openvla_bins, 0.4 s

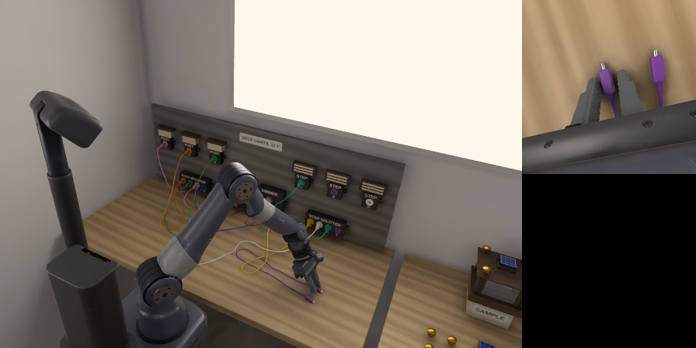R 194 402 1390, 36 91 21, -55 39 -74, 23. Base. Camera 1037, 4 -87 -49

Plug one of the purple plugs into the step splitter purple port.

128 126 127 129 128 127 1 128 128 128
